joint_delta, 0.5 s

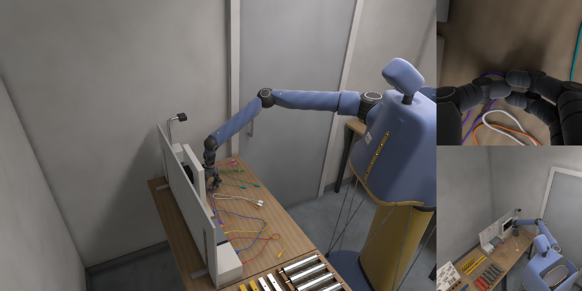R joints 90 28 -123 62 -60 16 -87, 945 -330 16, -1 2 -100, -82 -58 0, 0, tips 0 -9 159, 15 5 160, -15 5 161. Torso joints 793. Base. Camera 974 1208 1389, -4 -83 -56, -100 7 -3

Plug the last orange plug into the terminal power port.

R536515544518438491630500t500507496i500495497m500494497 B500500500
